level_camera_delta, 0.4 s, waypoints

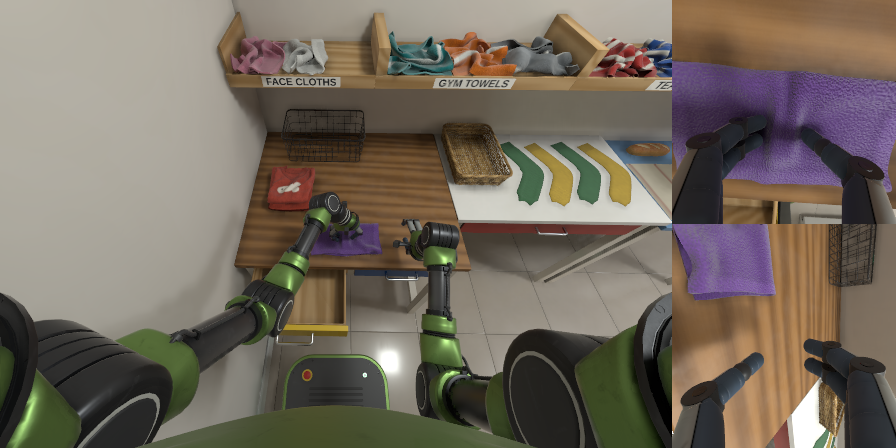R 247 767 458, -9 62 78, 1 -78 62, 43, tips 0 -31 146, 12 30 147, -12 30 147. L 35 848 487, 0 100 8, 100 1 -2, 40, tips 0 28 145, 12 -28 147, -12 -31 146. Base. Head 0 57. Camera 1639, 0 84 54, 100 0 0

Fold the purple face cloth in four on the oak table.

R500500500500500500501t500500500i500500500m500500500 L499505498500500500490t500493500i500508499m500499501 B500500500 E500500
